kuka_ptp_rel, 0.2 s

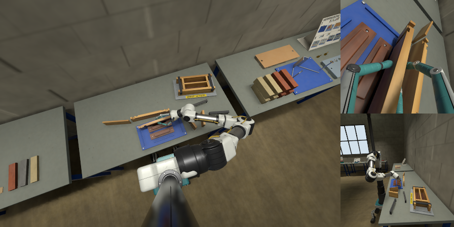R joints 23 60 -62 126 76 -30 33, 397 -25 72, 15 81 -56, 96 1 28, 19, tips 0 -17 201, 10 11 202, -11 11 202. Torso joints 519. Base. Camera 28 -25 1155, 35 -10 -93, -28 -96 0

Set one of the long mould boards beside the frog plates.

PTP_REL {A1 -0.17, A2 -0.39, A3 -0.17, A4 -0.52, A5 -0.09, A6 0.16, A7 -0.36}
GRIP(3.7)
